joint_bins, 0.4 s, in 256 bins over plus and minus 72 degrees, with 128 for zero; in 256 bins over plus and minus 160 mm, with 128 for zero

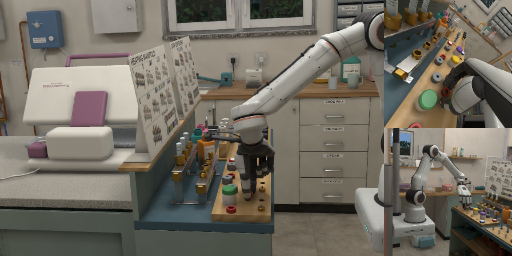R joints -24 15 109 -61 92 103, 524 64 903, 0 0 -100, -4 -100 0, 35, tips 21 38 176, 34 94 178, 9 95 178, -14 57 94, -30 56 84. Torso joints 442. Base. Camera 450 1349 1435, 17 -95 -25, -98 -17 -5

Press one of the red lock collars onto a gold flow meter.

128 128 128 128 128 128 45 129 132 128 128 124 128 128 123 128 128 128 128 128 128 128 128 128 128 128
